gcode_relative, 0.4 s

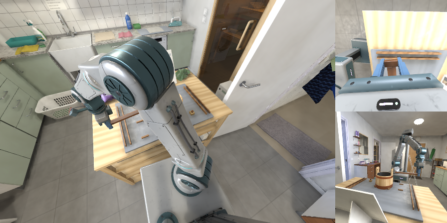R 404 321 1040, 0 0 -100, 98 21 0, 35. Base. Head -18 51. Camera -4 127 1548, 60 -20 -78, -31 -95 0

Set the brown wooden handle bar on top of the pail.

G91 G1 X7.1 Y-10.0 Z2.7 A0.1 B0.2 C-5.0 S24.9
